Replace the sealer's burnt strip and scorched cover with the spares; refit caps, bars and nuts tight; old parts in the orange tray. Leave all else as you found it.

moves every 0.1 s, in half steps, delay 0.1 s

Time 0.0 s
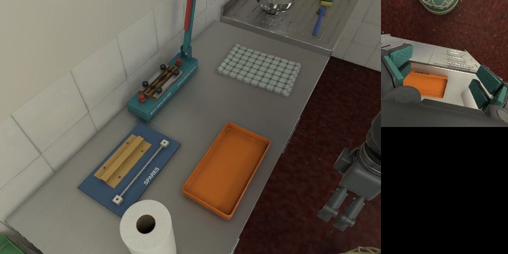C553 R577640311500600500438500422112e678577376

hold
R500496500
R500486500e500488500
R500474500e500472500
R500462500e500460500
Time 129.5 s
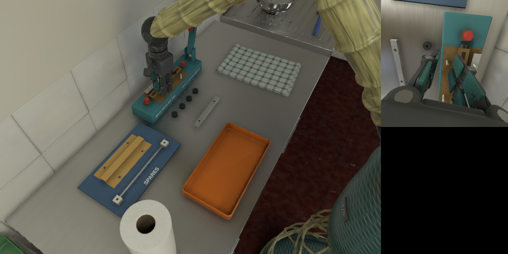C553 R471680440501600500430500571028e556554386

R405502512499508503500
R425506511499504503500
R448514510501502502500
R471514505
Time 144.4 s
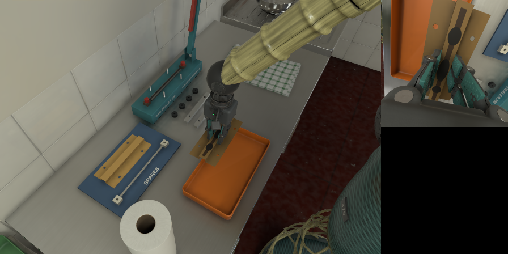C553 R523679379500600501416499553024e594530348

R518560467e465514504
R509556483
R503542494
R501520497
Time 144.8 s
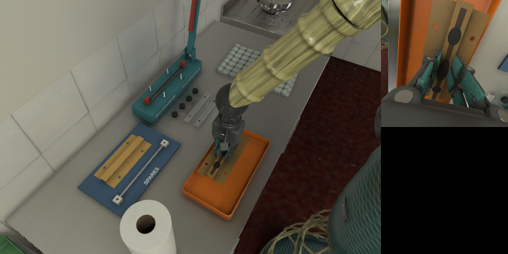C553 R526689373500600500415500553024e588532349

hold
hold
R500500500
R499502503500502500500
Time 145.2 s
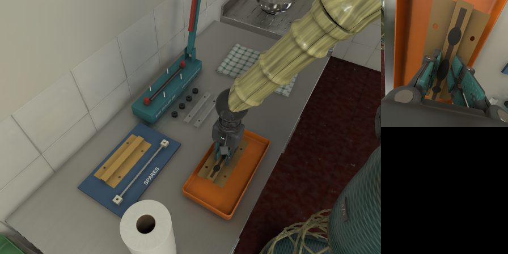C553 R526692373500600500415500553024e585533350

R496504505500504500500
R497506502500504500500
R498510501
R500510500
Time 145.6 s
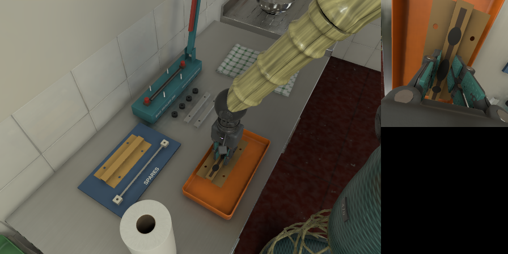C553 R526693374500600500417500555024e584534350

R502510499
R502510499
R500510500
R500510500
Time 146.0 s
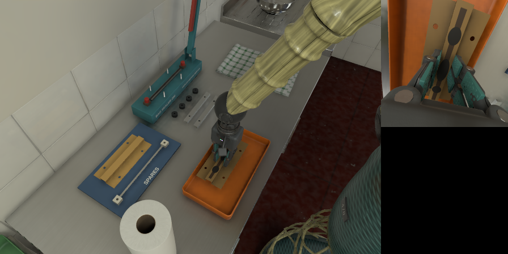C553 R526695374500600500417500555024e582535351

R500510500
R499508498
R499508498
R500510500
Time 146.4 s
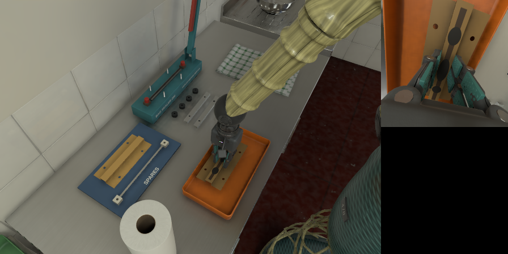C553 R525698374500600500417500555024e579536352

R500512500
R500510500
R502508499
R502508499
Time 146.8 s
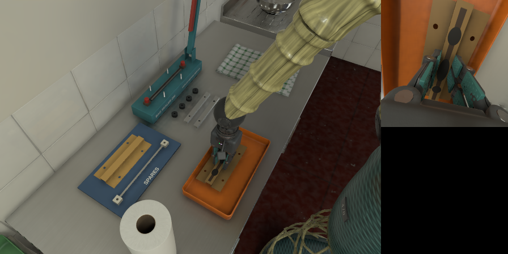C553 R525700374500600500417500555024e578537353

R500508500
R500508500
R500508500
R500508500
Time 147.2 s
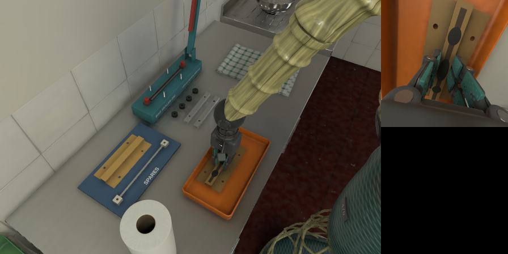C553 R526702374500600500417500555024e576538353

R500498500
hold
hold
hold
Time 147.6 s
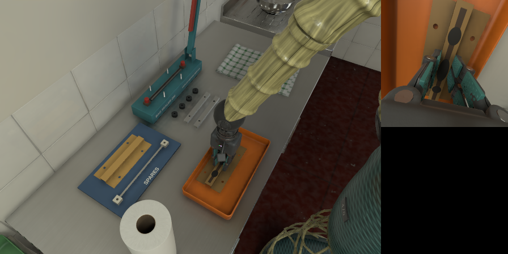C553 R525702374500600500417500555024e576538353

hold
hold
R500500500500500500510
R500500500500500500508
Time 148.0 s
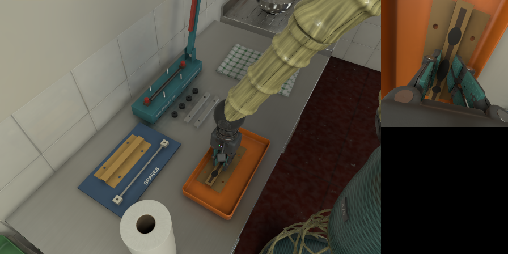C553 R526702374500600500417500555024e576538353

hold
hold
hold
R502490499
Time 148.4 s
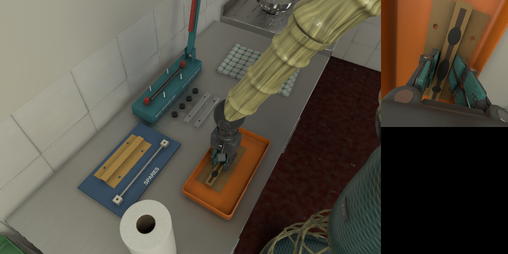C553 R526702374500600500417500555032e576538353

R502476499
R500458500
R500444500
R497432506500496500500
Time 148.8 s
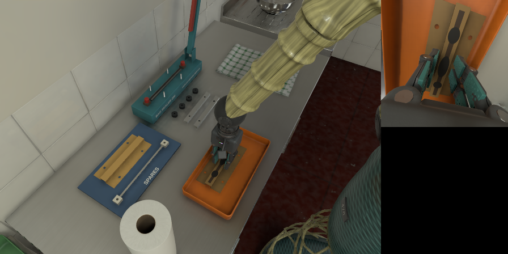C553 R526697374500600500417500555032e580536352

R494424517500488500500
R488436539500470500500
R482456561500452500500
R473478585500442500500
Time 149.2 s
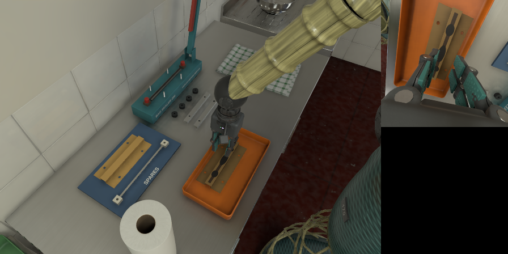C553 R525682378499600500411500546032e592530352

R471494598502440499500e489502615
R470500603502440499500e487510621
R470502603500438500500
R469502602500438500500
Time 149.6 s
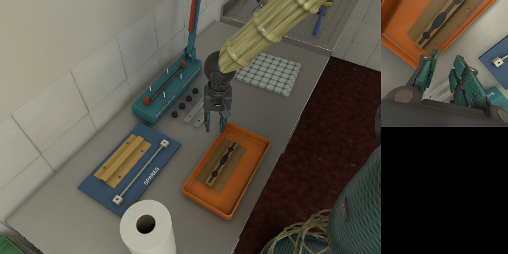C553 R518679398500600500400500503032e591530376

R469500602501440502500
R469500602501440502500
R469500602503438501500
R470502603502438499500
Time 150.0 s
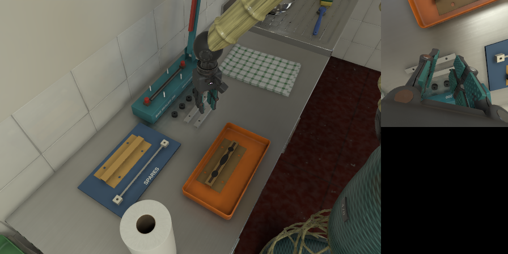C553 R511679423500600499412499453032e592537407

R470502603500440500500e512544611
R469500602501446502500e514546603
R471500600501456502500e509546587
R468500600501474502500e499544570
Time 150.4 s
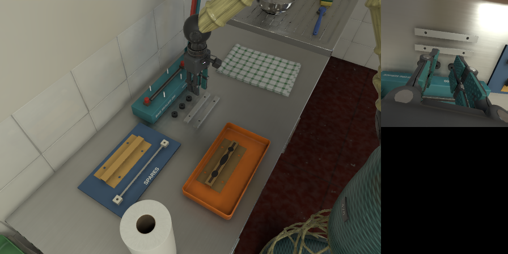C553 R504680446500600499440500420032e594547430

R468500600503490501500e491542556
R469500602e488540547
R471500600
R472500591500500500500
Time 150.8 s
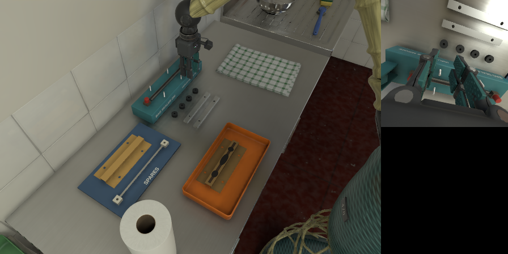C553 R498680465500600500447500416032e593554439

R475500580
R481500562
R486498543
R492498521
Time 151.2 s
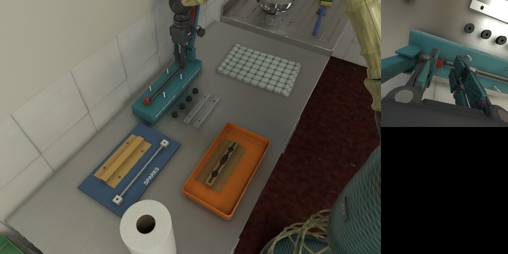C553 R493680483501600499447500415032e590562447

hold
hold
hold
hold
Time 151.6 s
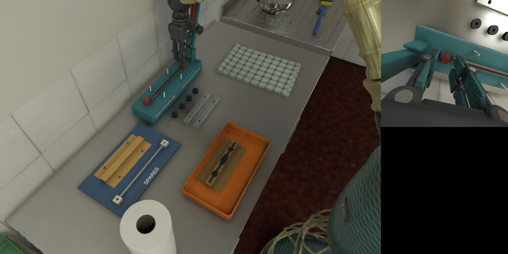C553 R492680486500600500447500415032e589563448

hold
hold
R500498496
hold
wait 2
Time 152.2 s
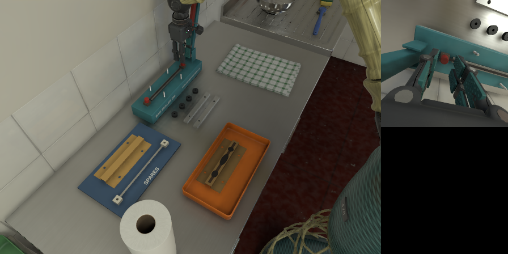C553 R492680486500600500447500416032e589563447

R500514500
R502530499
R502536499
R500532500
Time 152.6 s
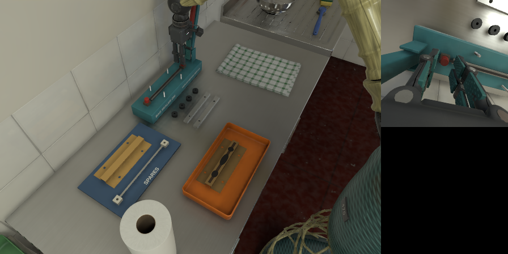C553 R492684486500600500447500416032e587565448

R499518498
R501504497
hold
R502498499501500502468
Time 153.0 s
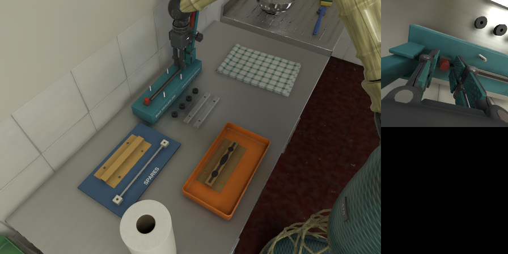C553 R492687486500600500447500416032e586566448

hold
hold
hold
hold
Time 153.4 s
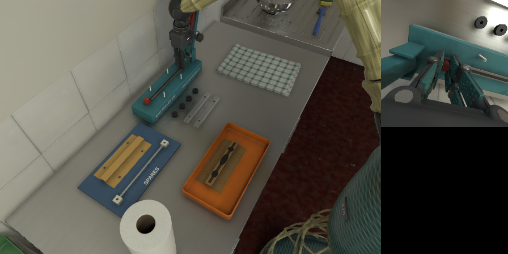C553 R492687486499600500447500415014e586566448

R501496497504500507500
R502494496511500515500e526478494
R503492498514500520500
R505490497512502521500
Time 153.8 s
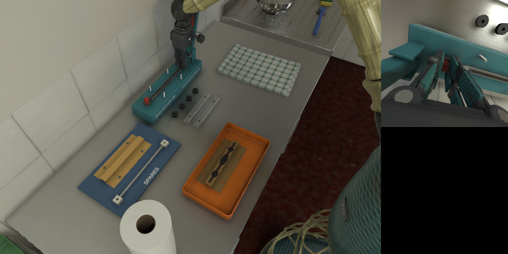C553 R492687486495600504447500415014e589564448

R504488495511500519500
R502494496511500515500
R501496497508500509500
R502498499502500503500
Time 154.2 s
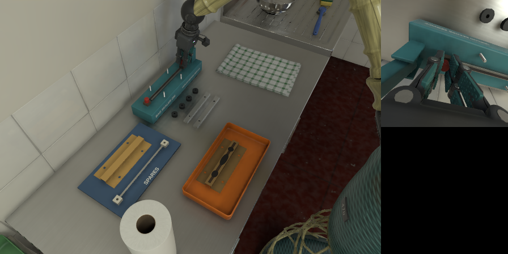C553 R493686485481597512446500416014e593558445

hold
hold
hold
R499498498
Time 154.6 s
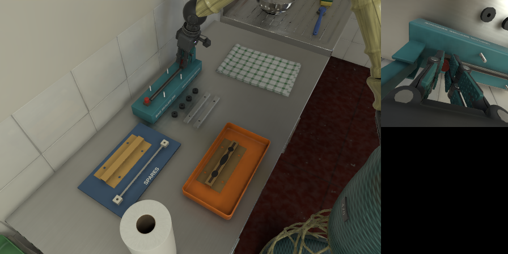C553 R493686486479597513446500416014e594557444

R499494498497500495500
R498490501492500486500
R497486502488500479500
R496484500484500477500
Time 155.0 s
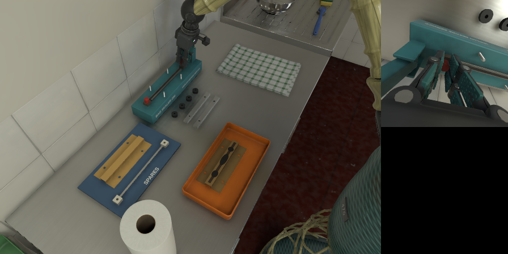C553 R493684486486599509446500416014e592560446

R504480495486500480500
R519480484494500490500
R542484469498500497500
R563488454499500498500
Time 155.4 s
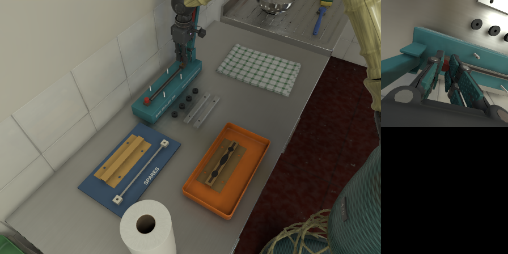C553 R494681485497600502446500416014e591561447

R572498449498500497500e550464487
R570512452497500495500e542472492
R552532465e520488498
R527554482e491508505
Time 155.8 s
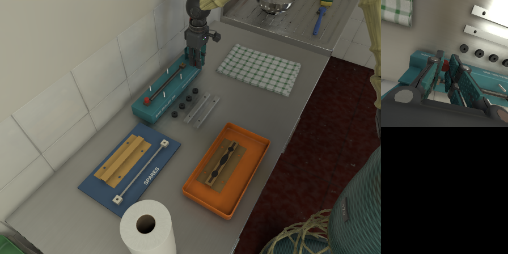C553 R508681475499600501446500416014e601554444

R509574492e471526514
R501584497e462534518
R502576499e463532517
R502556499e472526512
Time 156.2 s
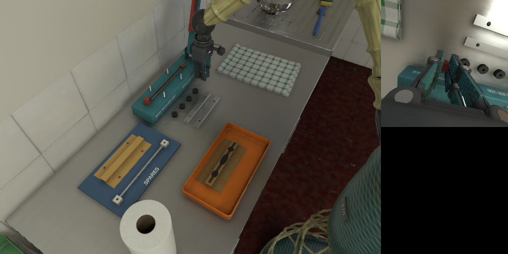C553 R512696472500600500446500416014e596558446

R501532497e482516506
Re492508502
R499500498
hold
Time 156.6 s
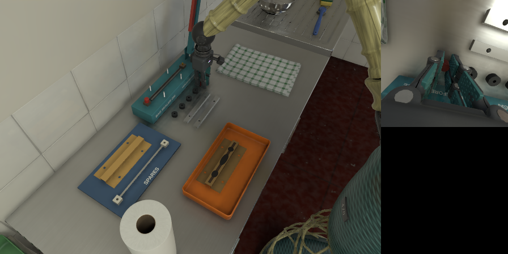C553 R512704472500600500446500416014e593561448

hold
R500498500500500500514
hold
hold
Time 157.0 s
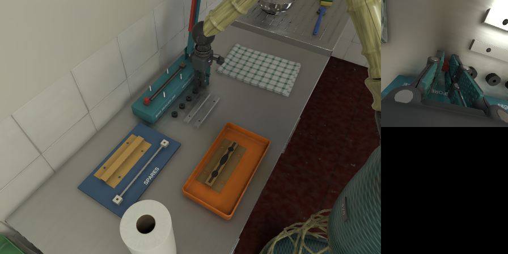C553 R512704472500600500446500416025e593561448

hold
R499490498
R499476498
R501456497500502500500
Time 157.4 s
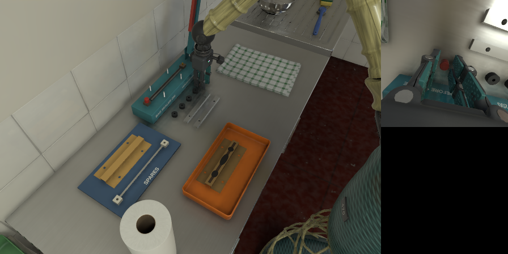C553 R512703472500600500446500416028e593561448

R501438497
R495426496502518499503
R488422491502546499500e504458451
R475430480500572500500
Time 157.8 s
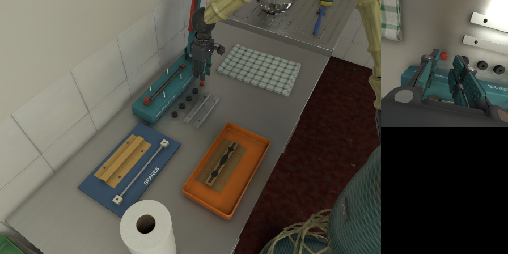C553 R511689472500600500438500422031e597555443

R459450469500586500500
R440470456499592498500
R424488445499596498500
R418498439500596500500e402504400
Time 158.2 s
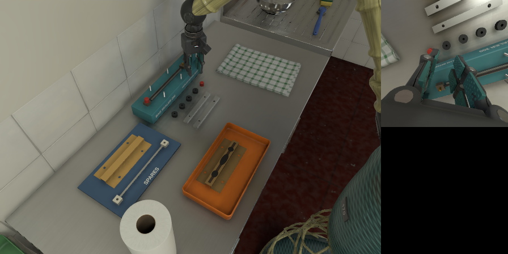C553 R499680463500600500401500485031e582547420

R418500439502596499500e407512399
R418500439501586502500e414520404
R416500440501568502500e425526414
R416500440500546500500e437528432
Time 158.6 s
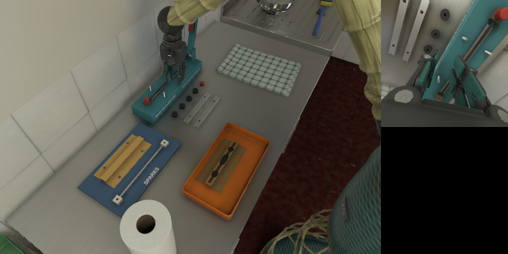C553 R483680451500600500409500541031e567550404

R419500441500520500500
R426502444
R434500451
R445498461
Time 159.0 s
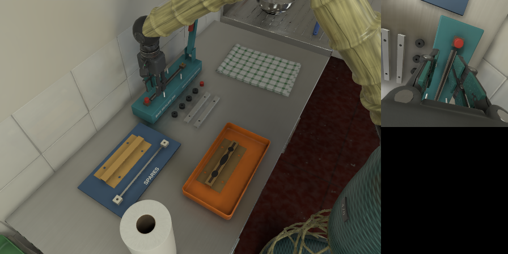C553 R464680438501600500416500554031e553558390

R460500470
R477500484
R492500493
hold
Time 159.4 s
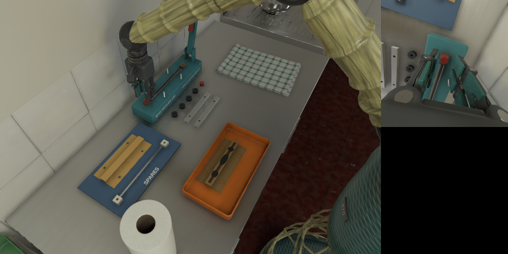C553 R458680433500600500416500554031e550560388

hold
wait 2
R501498502
hold
R501500502
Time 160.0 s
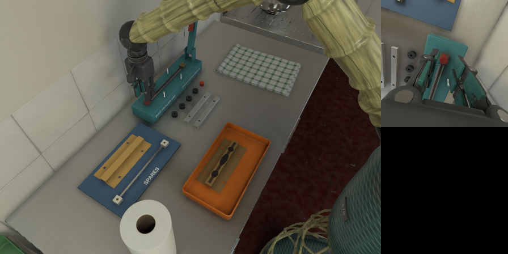C553 R458680434500600500416500554031e550560388

hold
hold
hold
R501514497
R501530497
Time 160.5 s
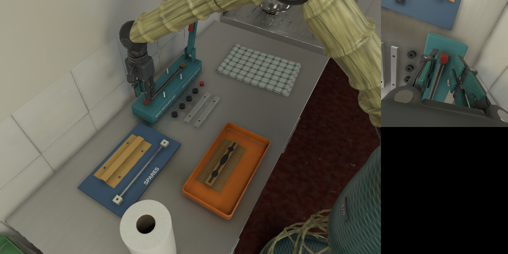C553 R459680434500600500416500554031e550560388

R501536497
R502530499
R502518499
hold
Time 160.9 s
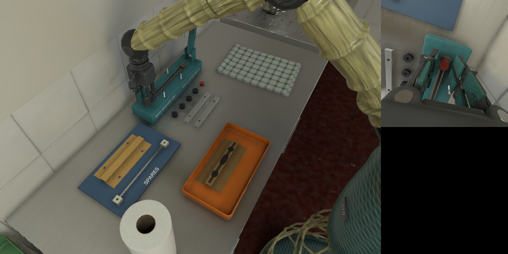C553 R459687433500600500416500554031e547563389

hold
R500500500500500500469
hold
hold
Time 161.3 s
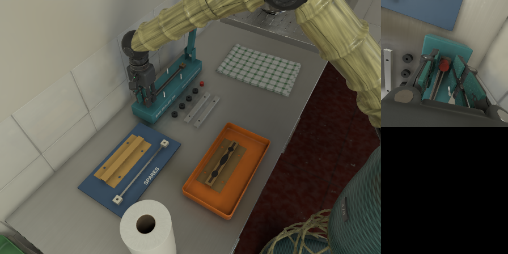C553 R459687434500600500416500554026e547563389

hold
R500498500498502501500
R501496502492502507500
R501494502485500511500
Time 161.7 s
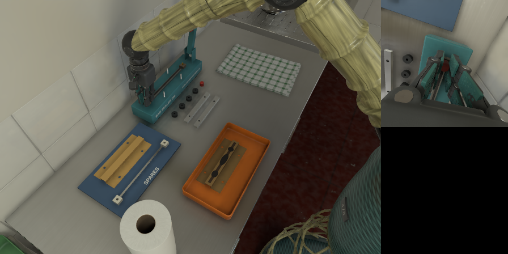C553 R459687433499600499416500554014e548563389

R502492503480500514500
R502490503479500512500
R503488505479500512500
R502494503484500512500
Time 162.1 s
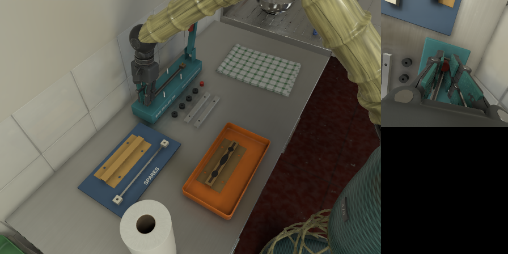C553 R459686434491599486416500554014e553561401

R501496502491500508500
hold
hold
hold
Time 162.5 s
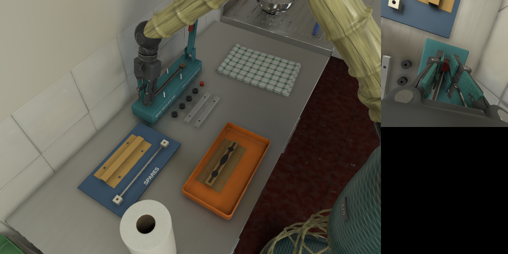C553 R459686434487597480416500554014e557561409

R499494498509500495500
R498488497518500487500
R496482493523500484500
R498478489523498484500
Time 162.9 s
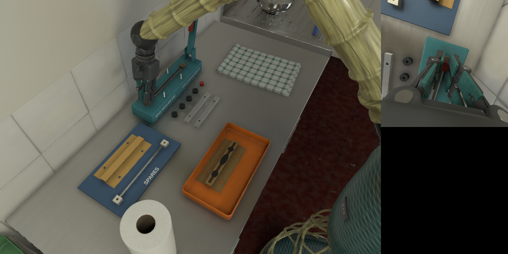C553 R459684434492599488416500554014e555560402

R513480486517500490500
R530484480
R553488464503500498500
R569494451502498496500e540456465
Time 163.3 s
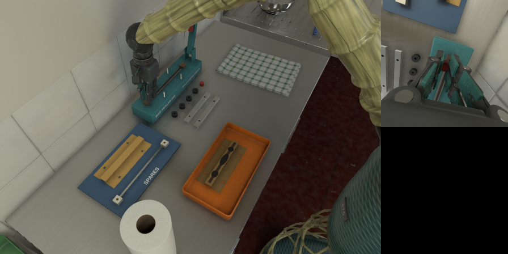C553 R463680431498600498416499554014e553558388

R569506448502500496500
R560520456502500496500
R538544473
R516566488
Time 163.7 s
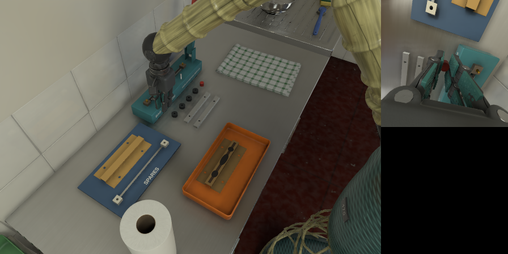C553 R477683421499600500416499554014e560550380

R503580498
R500582500
R502566499
R502546499
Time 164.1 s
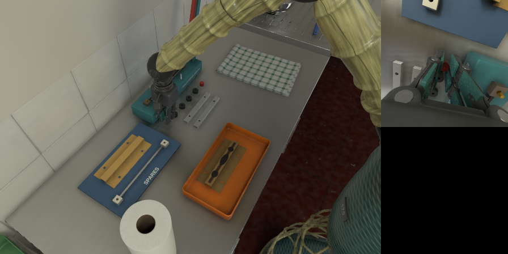C553 R478700420501600500416500554014e553556382

R500522500
hold
hold
R501498497
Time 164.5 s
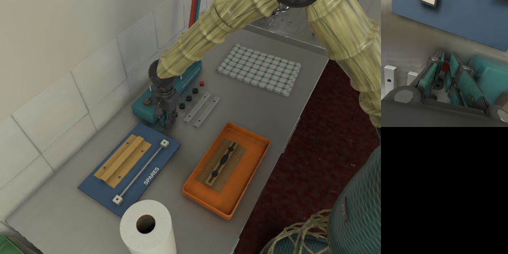C553 R478704420500600500416500554014e550559383

hold
hold
R500500500500500500514
hold
hold
